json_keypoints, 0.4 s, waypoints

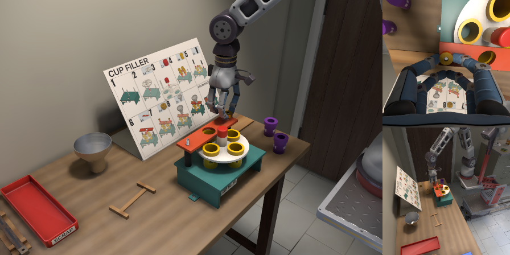R 741 153 164, 0 0 -100, -13 99 0, 18, tips 18 -17 146, 18 17 146, -18 5 142, -18 -6 142. Base. Camera 236 836 657, 57 -61 -55, -74 -68 -1
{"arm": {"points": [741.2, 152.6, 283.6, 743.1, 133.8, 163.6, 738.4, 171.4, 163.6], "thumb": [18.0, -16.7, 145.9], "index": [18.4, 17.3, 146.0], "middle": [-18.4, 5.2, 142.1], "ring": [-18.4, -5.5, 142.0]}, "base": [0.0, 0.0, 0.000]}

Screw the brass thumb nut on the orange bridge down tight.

{"arm": {"points": [735.5, 138.2, 283.5, 726.9, 130.0, 163.5, 743.5, 145.6, 163.4], "thumb": [18.4, -3.7, 141.2], "index": [18.4, -0.6, 138.9], "middle": [-18.4, -1.1, 139.1], "ring": [-18.4, 0.8, 139.1]}, "base": [-0.3, 0.0, 0.000]}
